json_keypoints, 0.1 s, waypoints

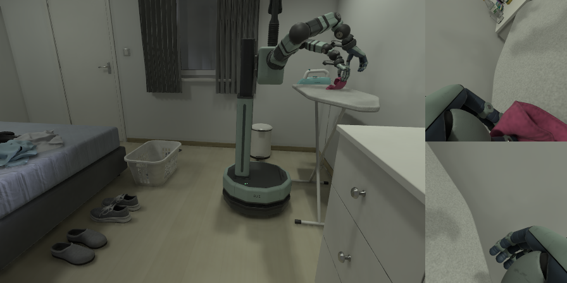R 445 -335 1029, 0 0 -100, 99 14 0, 44, tips 13 11 105, 18 68 105, 3 68 105, -11 68 102. L 535 54 950, 6 -13 -99, -43 89 -15, 5, tips 13 -21 105, 19 -38 104, 5 -39 106, -10 -38 103. Base. Camera -79 -1705 1066, -15 94 -32, 99 15 0
{"right": {"points": [445.9, -335.4, 1149.3, 413.6, -339.2, 1029.4, 477.4, -330.5, 1029.2], "thumb": [12.6, 11.1, 104.6], "index": [17.9, 68.0, 105.5], "middle": [3.4, 68.2, 104.9], "ring": [-10.6, 68.1, 102.2]}, "left": {"points": [528.3, 69.8, 1068.7, 529.9, 64.8, 948.2, 540.5, 42.7, 951.8], "thumb": [13.1, -21.2, 105.0], "index": [19.1, -38.4, 104.3], "middle": [5.2, -38.7, 105.9], "ring": [-10.5, -38.3, 102.7]}, "base": [0.0, 0.0, 0.000]}

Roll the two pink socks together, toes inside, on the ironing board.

{"right": {"points": [445.8, -334.9, 1148.8, 412.9, -339.5, 1029.0, 477.6, -330.5, 1028.7], "thumb": [12.6, 11.2, 104.6], "index": [17.3, 68.5, 105.1], "middle": [3.4, 68.3, 104.9], "ring": [-10.5, 68.2, 102.1]}, "left": {"points": [518.5, 118.7, 1069.6, 527.1, 89.9, 953.0, 533.3, 72.0, 959.6], "thumb": [14.1, -40.8, 99.0], "index": [16.1, -29.2, 100.0], "middle": [4.4, -33.4, 102.6], "ring": [-10.4, -37.7, 102.5]}, "base": [0.0, -0.1, 0.001]}
